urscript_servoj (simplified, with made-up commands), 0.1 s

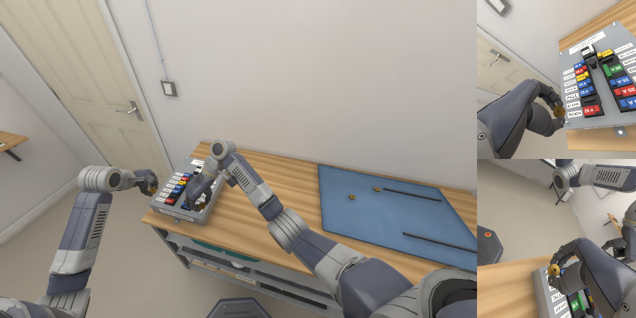R joints -17 52 -23 63 56 -102 -70, 440 120 143, 0 0 -100, -49 87 0, 18, tips 14 31 124, 24 64 125, 6 64 125, -10 43 56, -22 42 51. L joints 63 40 -56 101 34 -83 6, 515 328 143, 0 0 -100, -100 0 0, 17, tips 14 -31 124, 24 -63 125, 6 -63 125, -10 -43 56, -22 -42 51. Torso joints 655. Base. Head -3 43. Camera 118 5 671, 73 -4 -68, -5 -100 1
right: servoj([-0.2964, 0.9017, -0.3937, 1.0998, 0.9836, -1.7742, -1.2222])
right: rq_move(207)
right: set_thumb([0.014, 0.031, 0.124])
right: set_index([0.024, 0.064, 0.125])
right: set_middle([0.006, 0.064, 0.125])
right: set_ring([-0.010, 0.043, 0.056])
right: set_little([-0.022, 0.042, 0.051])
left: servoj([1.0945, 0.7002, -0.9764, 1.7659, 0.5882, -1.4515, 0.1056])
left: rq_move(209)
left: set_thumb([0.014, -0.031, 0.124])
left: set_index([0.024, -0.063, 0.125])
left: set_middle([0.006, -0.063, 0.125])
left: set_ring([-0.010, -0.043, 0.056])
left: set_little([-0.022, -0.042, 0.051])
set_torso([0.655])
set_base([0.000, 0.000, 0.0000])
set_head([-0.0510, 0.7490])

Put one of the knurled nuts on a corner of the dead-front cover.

right: servoj([-0.2871, 0.8963, -0.3905, 1.1080, 0.9865, -1.7791, -1.2272])
right: rq_move(246)
right: set_thumb([0.015, 0.043, 0.121])
right: set_index([0.023, 0.057, 0.123])
right: set_middle([0.006, 0.058, 0.123])
left: servoj([1.0841, 0.7026, -0.9802, 1.7704, 0.5793, -1.4563, 0.1176])
left: rq_move(247)
left: set_thumb([0.015, -0.042, 0.120])
left: set_index([0.023, -0.057, 0.124])
left: set_middle([0.006, -0.058, 0.123])
left: set_ring([-0.010, -0.042, 0.056])
set_base([0.001, 0.009, 0.0259])
